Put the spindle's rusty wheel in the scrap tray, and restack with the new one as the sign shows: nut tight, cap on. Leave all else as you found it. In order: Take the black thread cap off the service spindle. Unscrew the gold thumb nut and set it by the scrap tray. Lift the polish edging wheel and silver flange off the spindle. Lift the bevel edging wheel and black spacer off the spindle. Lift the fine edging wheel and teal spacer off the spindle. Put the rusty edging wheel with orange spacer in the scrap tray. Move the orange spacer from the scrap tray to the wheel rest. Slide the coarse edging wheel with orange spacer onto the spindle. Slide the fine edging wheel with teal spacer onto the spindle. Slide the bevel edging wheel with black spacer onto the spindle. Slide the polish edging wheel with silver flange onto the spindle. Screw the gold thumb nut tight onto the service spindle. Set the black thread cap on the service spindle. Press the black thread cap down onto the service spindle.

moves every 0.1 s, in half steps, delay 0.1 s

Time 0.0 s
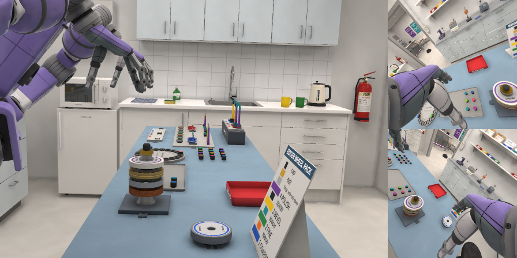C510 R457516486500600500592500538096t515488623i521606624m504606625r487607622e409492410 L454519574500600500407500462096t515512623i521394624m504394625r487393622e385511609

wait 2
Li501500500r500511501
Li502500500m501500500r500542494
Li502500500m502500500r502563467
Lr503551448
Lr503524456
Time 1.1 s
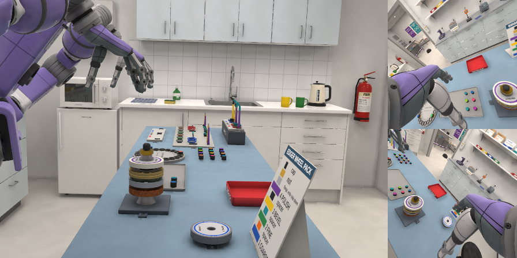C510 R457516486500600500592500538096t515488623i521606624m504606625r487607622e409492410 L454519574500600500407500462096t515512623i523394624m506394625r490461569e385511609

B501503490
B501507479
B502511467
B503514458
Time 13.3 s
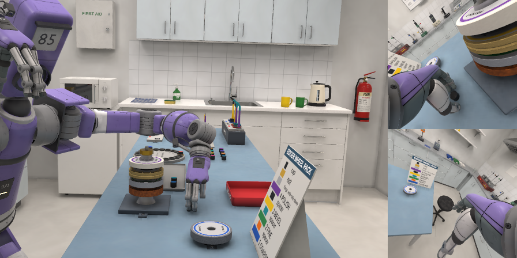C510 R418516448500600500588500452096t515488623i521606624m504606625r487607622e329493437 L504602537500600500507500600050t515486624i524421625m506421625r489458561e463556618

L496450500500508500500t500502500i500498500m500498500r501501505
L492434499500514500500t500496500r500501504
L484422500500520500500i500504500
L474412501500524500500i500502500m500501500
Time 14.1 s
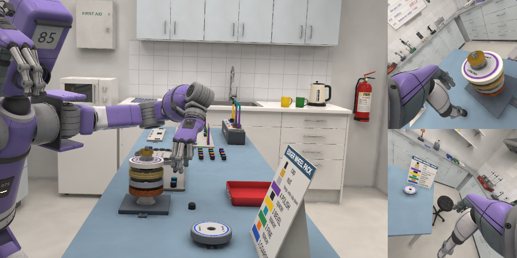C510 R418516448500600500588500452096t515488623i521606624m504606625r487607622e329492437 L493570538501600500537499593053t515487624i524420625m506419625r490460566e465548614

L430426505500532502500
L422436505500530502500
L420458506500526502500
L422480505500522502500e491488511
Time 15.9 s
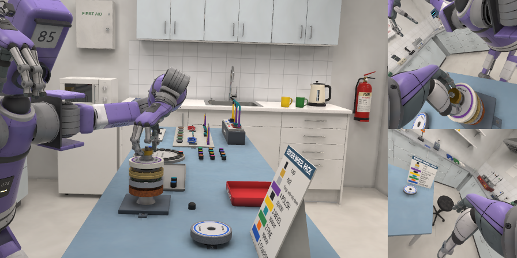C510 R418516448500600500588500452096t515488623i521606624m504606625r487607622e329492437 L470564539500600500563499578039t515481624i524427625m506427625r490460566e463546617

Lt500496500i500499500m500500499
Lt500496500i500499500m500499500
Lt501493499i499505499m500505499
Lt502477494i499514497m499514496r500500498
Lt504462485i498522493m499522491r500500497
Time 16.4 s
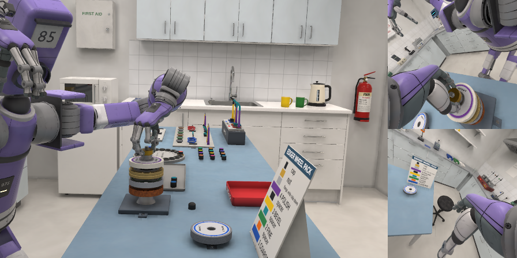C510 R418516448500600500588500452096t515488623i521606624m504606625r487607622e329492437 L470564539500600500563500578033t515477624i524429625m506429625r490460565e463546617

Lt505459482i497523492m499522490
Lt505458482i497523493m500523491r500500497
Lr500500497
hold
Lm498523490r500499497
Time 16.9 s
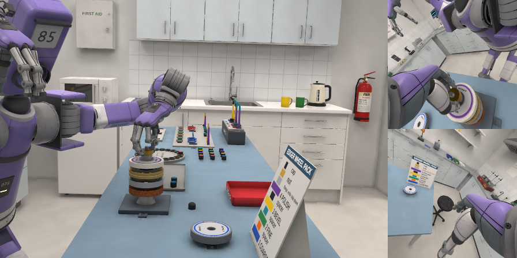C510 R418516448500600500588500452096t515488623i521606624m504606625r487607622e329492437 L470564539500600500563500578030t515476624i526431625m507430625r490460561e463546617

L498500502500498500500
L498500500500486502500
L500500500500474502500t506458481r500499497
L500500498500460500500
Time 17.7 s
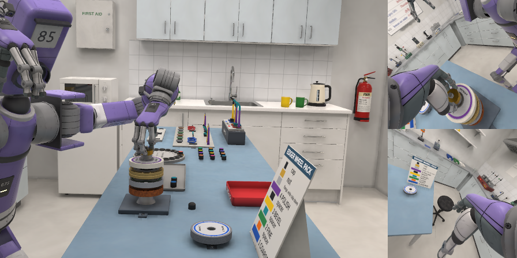C510 R418516448500600500588500452096t515488623i521606624m504606625r487607622e329492437 L469564539500600501521499598029t507476624i526434625m506430625r490457556e455545626

L502500498498412500500
L500500498498444500500
L498500498498478500500i494522491
L498500498500496500500
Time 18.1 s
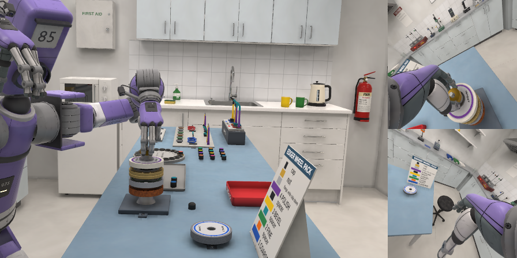C510 R418516448500600500588500452096t515488623i521606624m504606625r487607622e329492437 L470563539500600500472500596030t516477624i525432626m506431625r490457556e451545629

hold
L498502496t504467488i497518495m500516494
L502506484t500488498i500507499m500505499
L504510469t498500500i501500500m501499500
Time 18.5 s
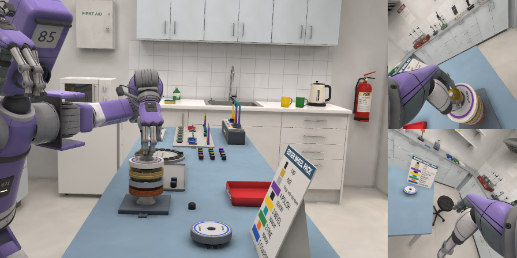C510 R418516448500600500588500452096t515488623i521606624m504606625r487607622e329492437 L470564539500600500471500596031t518477624i523431625m505432625r490457556e452545629

L493510457500506500500t499499499i501497500m501496500
L482506448500508500500t500495499i501494501m500494501
Re500502500 L487504443500510500500t501490499i500495500m500496500e540494461
L506504447498510500500t498490499i500494500m500494500r500501502
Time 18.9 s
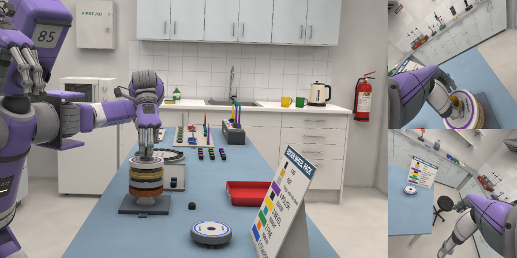C510 R418516448500600500588500452096t515488623i521606624m504606625r487607622e329492437 L467564531500600501474499597048t520492625i524429626m505430625r490457556e459544622

L528502462498510500500t494496499i500490500m500490500r500501505
L540500483500512500500t493506500i500486500m500485500r501503506
L541500509500512500500t493509500i500490500m501490500r500502507
L534502528500512500500t492511500r500501505
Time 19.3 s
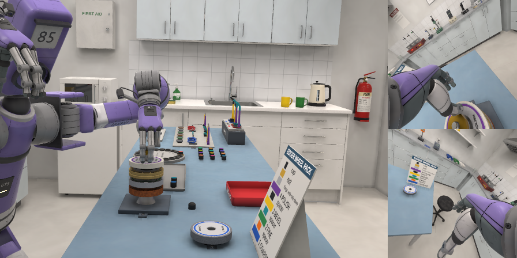C510 R418516448500600500588500452096t515488623i521606624m504606625r487607622e329492437 L473564524500600500481500598051t519483624i524417626m506417625r490459561e463545617

L514502545500510500500t492514500r500500504
L490502550500510500500t496516500i499500500
L466502538500510500500t501515500
L452502518500510500500t505510500
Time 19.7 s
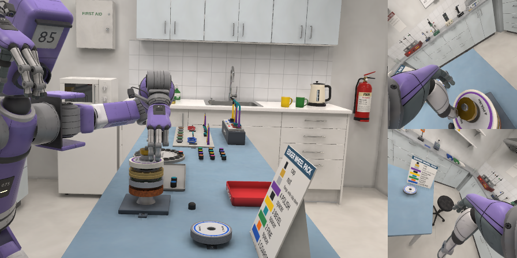C510 R419516448500600500588500452096t515488623i521606624m504606625r487607622e329492437 L475564533500600500487500599064t507493624i524414625m507415625r490460566e457545624

L453500492500510500500t506504500
L462498472502510502500t506499500
L483500458502510502500t505496500
L504500451500510500500t503493501
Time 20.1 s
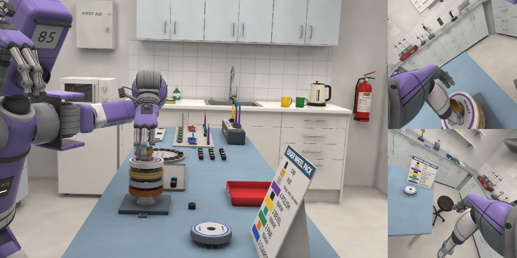C510 R418516448500600500588500452096t515488623i521606624m504606625r487607622e329492437 L466564531500600501495499600073t515502624i523414625m507415625r490460566e460545621

L528500462498510500500t499491501e528496468
L544500481500510500500t493490501
L549500508500510498500t491491500
L542502531500512498500t484497500
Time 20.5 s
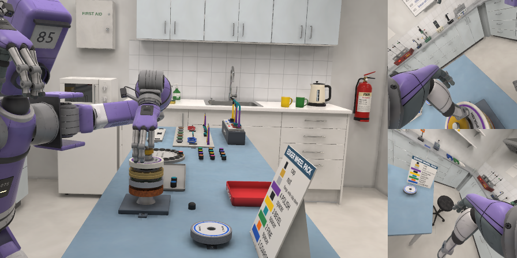C510 R418516448500600500588500452096t515488623i521606624m504606625r487607622e329492437 L470564524500600501501499600058t527488625i523414625m507415625r490460566e464545616

L518504548500512500500t485506499
L492504553500510500500t489513500
L469504540500510500500t497517500
L452502520500510500500t504515501
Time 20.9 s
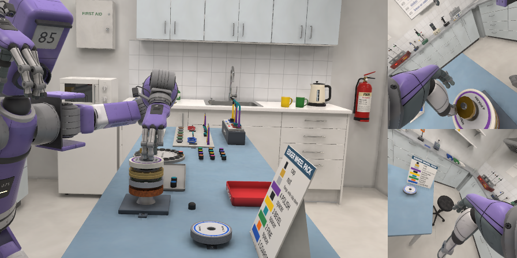C510 R419516448500600500588500452096t515488623i521606624m504606625r487607622e329492437 L473564532500600500508500600056t504486623i523414625m507415625r490460566e459545622

L451500492500510502500t509509501
L458498471500508502500t512502501
L478500454500510502500t512495501
L504500449498510500500t507490501
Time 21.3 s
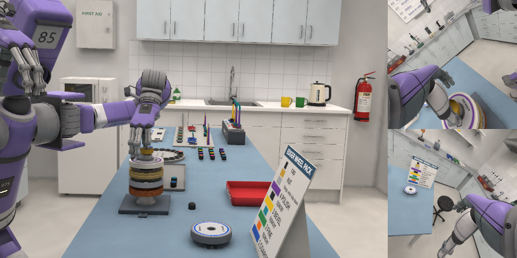C510 R418515449500600500588500452096t515488623i521606624m504606625r487607622e329492437 L463564530500600501515499599073t518503624i523414625m507415625r490460566e461545619

L530500462498510500500t500489500
L544500483500510500500t494490500
L548502510500510500500t491494500
L540504531500510500500t489502501
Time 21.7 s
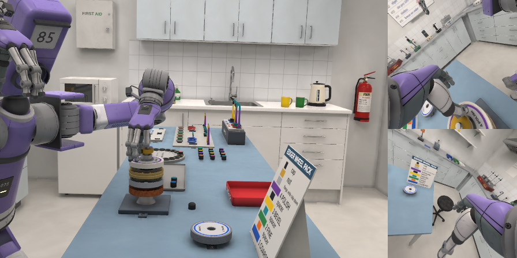C510 R418516448500600500588500452096t515488623i521606624m504606625r487607622e329492437 L468563524500600500520500598055t526484624i523414625m507414625r490460566e466546613

L518504548500512500500t487510501
L492506553500512500500t489518501
L469506544500510500500t497523501
L450502522500510500500t506519500
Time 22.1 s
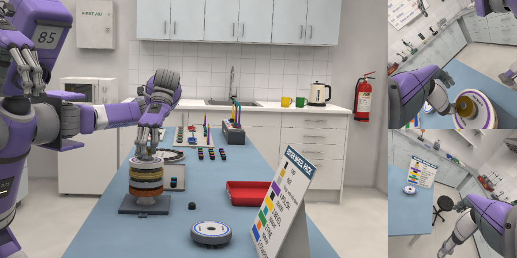C510 R419516448500600500588500452096t515488623i521606624m504606625r487607622e329492437 L470564533500600500528500596063t502492623i523414625m507414625r490460566e461547619

L449498494500508500500t511509501e497492506
L460498471500508500500t512501501e514488484
L483500456500510502500t510495501
L506500453498510502500t504490501
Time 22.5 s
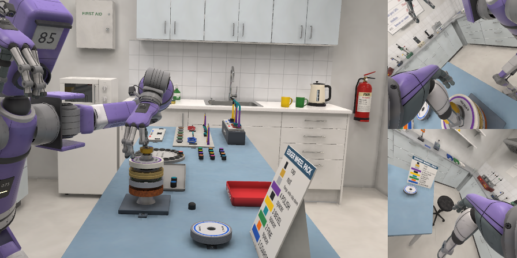C510 R418516448500600500588500452096t515488623i521606624m504606625r487607622e329493437 L462563531501600501533499594075t517505624i523414625m507414625r490460566e463545617

L530500464498510500500t497489500
L544500483500510500500t493489500
L549502506500512498500t485492500
L542504531500512498500t482502501
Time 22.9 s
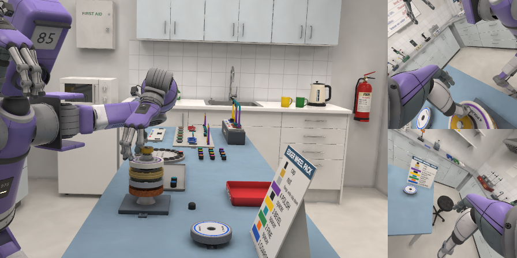C510 R418516448500600500588500452096t515488623i521606624m504606625r487607622e329492437 L466563525499600501539500592054t530483623i523414625m507414625r490460566e467546611

L520504548500512500500t485512501
L496506553500510500500t490519501
L489504540500506500500t499521501
Lt507515501
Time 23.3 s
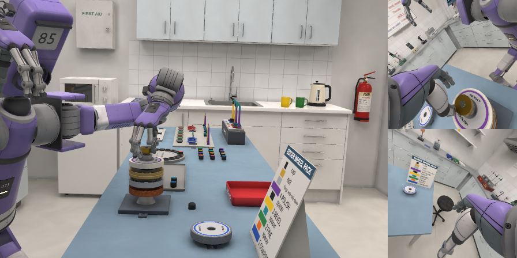C510 R419516448500600500588500452096t515488623i521606624m504606625r487607622e329493437 L470563533501600500545499589060t503489623i523414625m507414625r490460566e463546617

Lt509508501
Lt507500501
L502502500t505495501
Lt503493501
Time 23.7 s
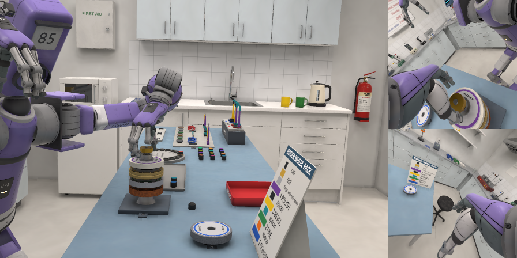C510 R418516448500600500588500452096t515488623i521606624m504606625r487607622e329492437 L469563534500600500546499589069t513499624i523414625m507414625r490460566e463546617

Lt502493500
L500502500t503492500
Lt503492500
Lt503492500
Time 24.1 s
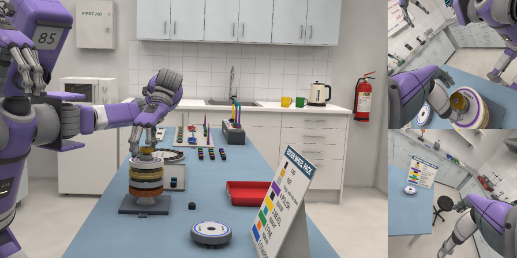C510 R418516448500600500588500452096t515488623i521606624m504606625r487607622e329492437 L469564535500600501546499589066t514495624i523414625m507414625r490460566e463547617

Lt503491500
hold
L486500500500502502500t504491501
L466500502500506502500t504490501
L453498496498508500500
L453498478498510500500t504486500
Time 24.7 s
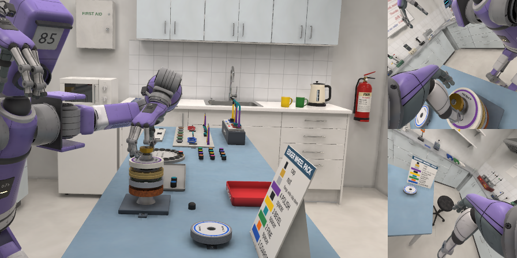C510 R418516448500600500588500452096t515488623i521606624m504606625r487607622e329492437 L464563535500600501549499587068t517498624i523414625m507414625r490460566e462546618

L471500461500510500500t501485500
L496500452500510500500t497490500
L519500461500508500500t496497500e527496460
L538502477498508500500t495501500e519500472
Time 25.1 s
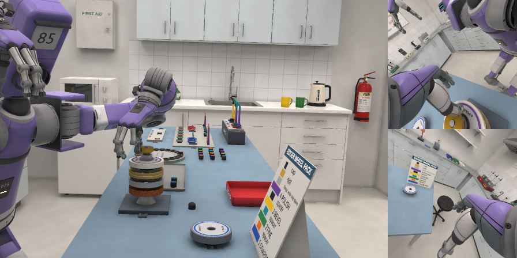C510 R418516448500600500588500452096t515488623i521606624m504606625r487607622e329492437 L461563528500600501554499584053t519482624i523414625m507414625r490460566e468546611

L540502501498510500500t495505500e507500489
L537502524500510500500t497508500
L521502542500510500500t499511500
L498502551500508500500t502512500
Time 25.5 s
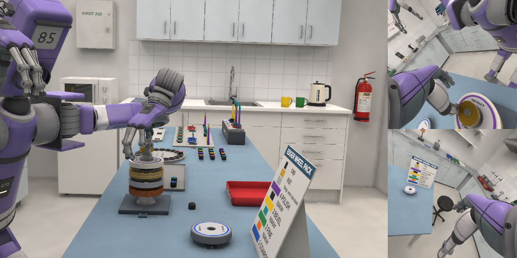C510 R418516448500600500588500452096t515488623i521606624m504606625r487607622e329492437 L469563529500600500559500580054t511483624i523414625m507414625r490460566e468546610

L485500542500506500500t505509500
L487498522t507504500
Lt506499501
Lt504497501
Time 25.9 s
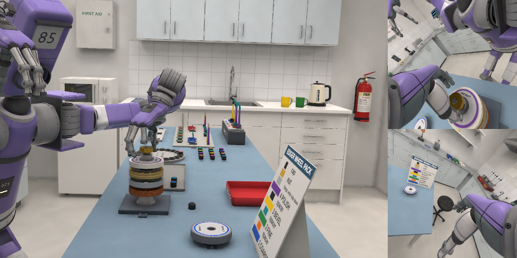C510 R418516448500600500588500452096t515488623i521606624m504606625r487607622e329492437 L467563536500600500563500578067t515497624i523414625m507414625r490460566e465547615

hold
Lt502495500
Lt501494500
L505500507t499499500i500505500m500506500
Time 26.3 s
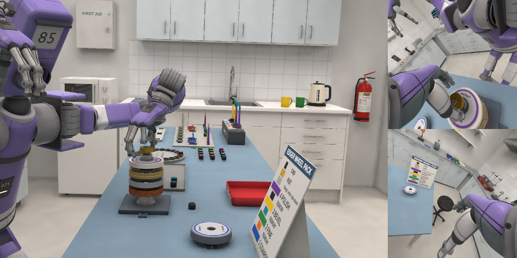C510 R418516448500600500588500452096t515488623i521606624m504606625r487607622e329492437 L467563535500600500562500578067t517496624i523414625m507414625r490460566e465547615

L517496522t498500500i500511500m500511500
L519494524i500512500m500512500
L512494515i500512500m500511500
Lt499493500i500500499m500500499
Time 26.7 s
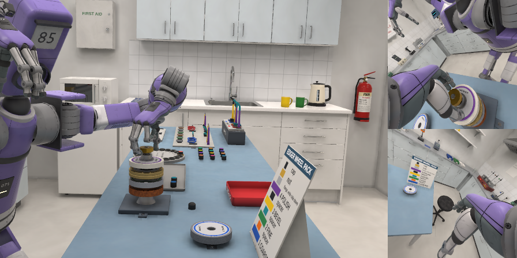C510 R418516448500600500588500452096t515488623i521606624m504606625r487607622e329492437 L470562539500600500562500578055t516496624i523425626m507426625r490460566e464547616

Lt500487500i500500499m500501499r500500498
Lt500482499i500502499m500502498r500500497
Lt500484499i500506500m500506499r500500497
L500500500500490500500t499499500i500500501m500500501r500500502
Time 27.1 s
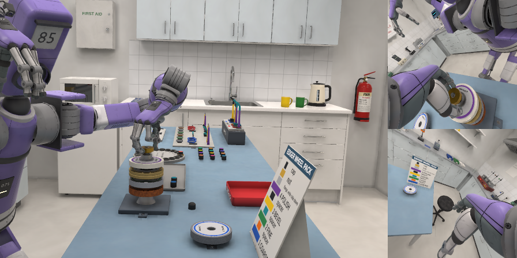C510 R418516448500600500588500452096t515488623i521606624m504606625r487607622e329492437 L470562539500600500562500578038t516482624i523428625m507428624r490460564e464547616

L500500500500472500500t499502501m500498502
L500500502500450500500t500496500i500501500m500500501r500500502
L500498502500430500500t501488498i500505499m500505499r500500497
L500496500500430500500t501484497i499508499m499508498r500500497
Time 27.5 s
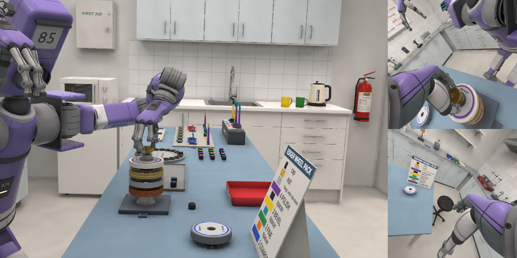C510 R418516448500600500588500452096t515488623i521606624m504606625r487607622e329492437 L470562539500600501540499592036t515479624i524428625m507428625r490460566e458546622

L500494498498444500500t501487497i499508498r500500497
L500492498498458500500t501487497i499509498m500508497r500500497
L500488500500460500500m500507498
L498480500500470500500t500488498i500506499m500505499r500500497
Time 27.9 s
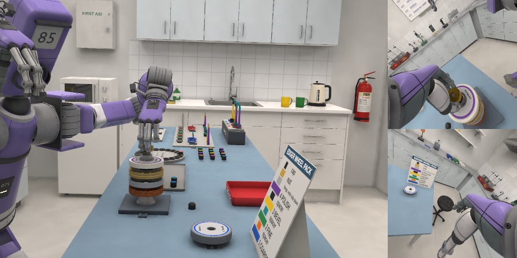C510 R418516448500600500588500452096t515488623i521606624m504606625r487607622e329492437 L470561539500600500501500600033t515478624i523429625m506430625r490460561e454545627

L498470500t500490498m500504499r500499497
L504456503500496500500i499505499
L514444512500496500500t501489498i499506499m500505498r500499498
L530458531500492500500t501487498i499507499m500506498r500499498
